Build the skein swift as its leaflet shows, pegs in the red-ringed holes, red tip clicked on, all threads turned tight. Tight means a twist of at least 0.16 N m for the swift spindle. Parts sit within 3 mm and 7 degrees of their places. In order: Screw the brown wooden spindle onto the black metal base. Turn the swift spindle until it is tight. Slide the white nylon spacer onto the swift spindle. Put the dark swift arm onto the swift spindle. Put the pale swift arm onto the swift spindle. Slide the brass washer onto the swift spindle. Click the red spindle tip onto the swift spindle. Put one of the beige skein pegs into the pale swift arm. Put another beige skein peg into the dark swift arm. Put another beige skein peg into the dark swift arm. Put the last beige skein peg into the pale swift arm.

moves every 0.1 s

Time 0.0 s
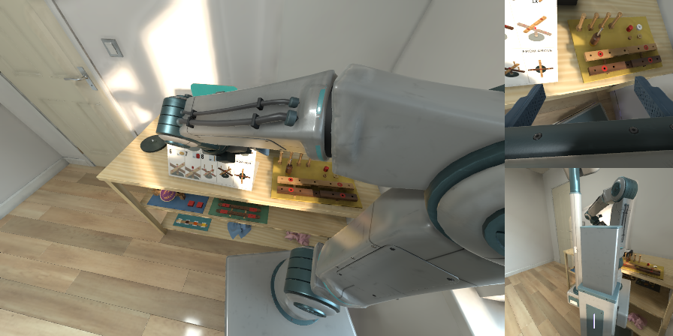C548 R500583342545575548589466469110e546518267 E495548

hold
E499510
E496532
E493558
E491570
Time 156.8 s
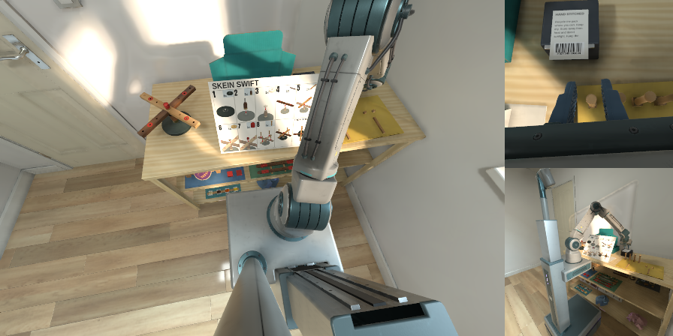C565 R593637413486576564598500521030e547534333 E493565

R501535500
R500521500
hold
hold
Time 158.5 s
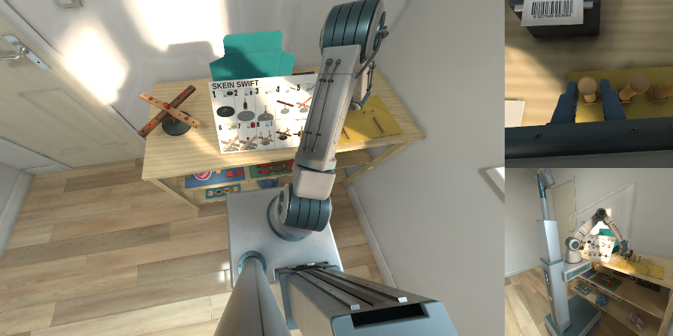C565 R593660413486576564598500521012e552547346 E493565

hold
hold
R500498500
R500490500
R500481500
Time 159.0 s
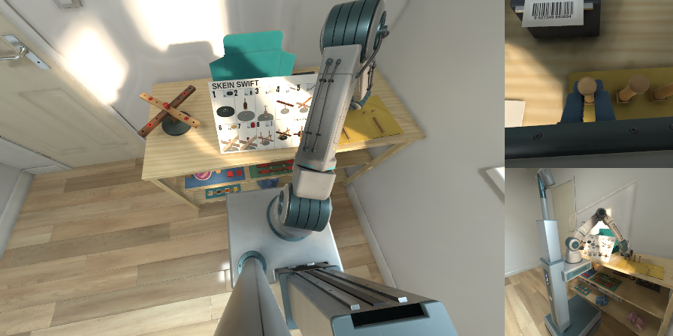C565 R593659413486576564598500521012e552547345 E493565

R500474499
R500472499
R500476500
R499481501
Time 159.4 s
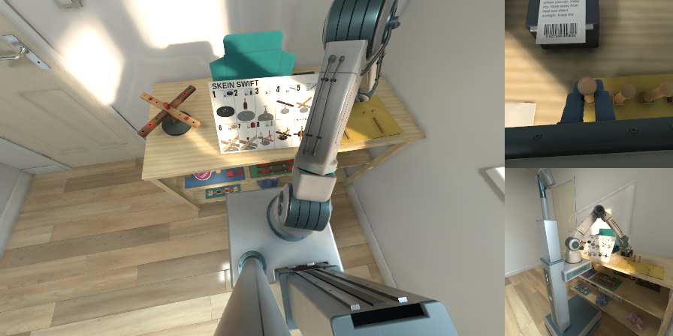C565 R593648413487576564598500521012e550540340 E493565

R499490501
R500496500
hold
hold
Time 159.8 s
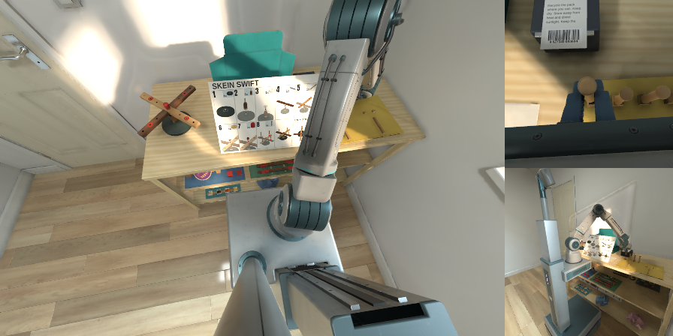C565 R593646413486576564598500521012e549539339 E493565

hold
R500481500
R499461501
R499440503e486476474
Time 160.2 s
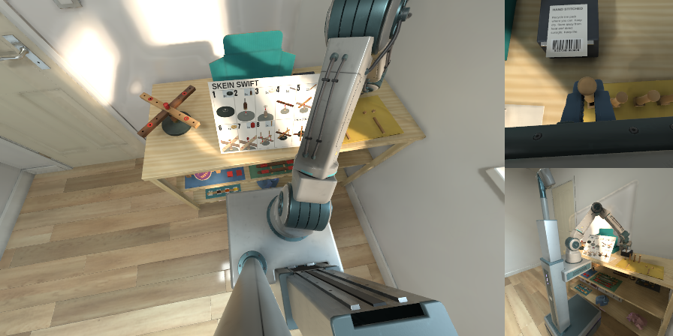C565 R593636413487576564598500521012e548536335 E493565

R497434506e484478473
R496430512500499500500e485481476
R492432515500498500500
R477439516500495500500
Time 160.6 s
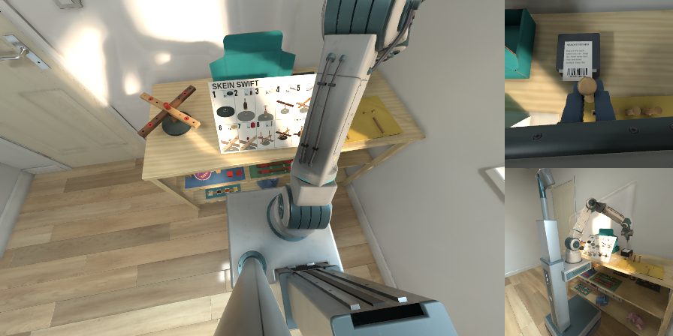C565 R591609418485576564597500522012e542528325 E493565

R459451513500491500500
R442464505500488500500
R434475496500487500500
R429484490500487501500
